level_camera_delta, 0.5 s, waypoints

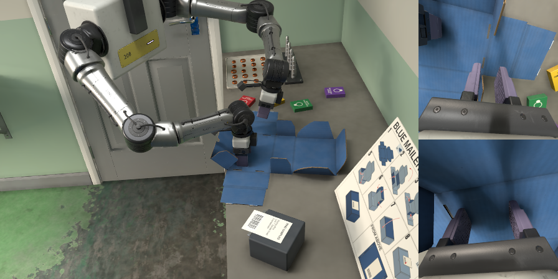R 19 941 1164, 0 100 0, 21 0 98, 64. L 103 853 1298, -26 96 6, 21 -1 98, 26. Base. Camera 1776, -6 59 80, 99 11 0

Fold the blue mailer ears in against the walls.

R499508499500500500501 L601517477501500504500 B500500500
